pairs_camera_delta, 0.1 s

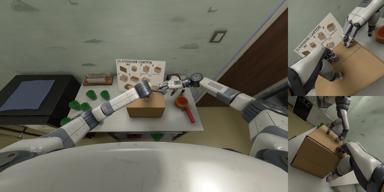R 162 -25 725, -40 46 79, -91 -26 -31, 96, tips 15 -12 123, 22 106 124, 4 107 125, -13 107 122, -28 104 102. L 29 -9 682, 0 55 83, -14 83 -55, 47, tips 17 -10 125, 21 -71 125, 4 -73 124, -12 -75 122, -27 -78 109. Base. Head 0 57. Camera 777, 0 -54 -84

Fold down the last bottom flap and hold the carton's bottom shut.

R: position x=+0 y=-14 z=-25 rotation rx=-0.5 ry=+0.6 rz=-1.9 thumb thumb_x=+0 thumb_y=+1 thumb_z=+0 index index_x=-1 index_y=-2 index_z=+1 middle middle_x=+1 middle_y=-8 middle_z=+2 ring ring_x=+0 ring_y=-1 ring_z=+0 little little_x=+0 little_y=+0 little_z=+1 | L: position x=-1 y=+1 z=+4 rotation rx=+0.5 ry=-0.1 rz=+0.2 grip=-17 thumb thumb_x=+0 thumb_y=-16 thumb_z=-2 index index_x=+0 index_y=+3 index_z=+0 middle middle_x=+0 middle_y=+2 middle_z=+0 ring ring_x=+0 ring_y=+0 ring_z=+0 little little_x=+0 little_y=+0 little_z=+0 | base forward=+0 left=+0 turn_left=+0.0 | head pan=+0.1 tilt=+0.0
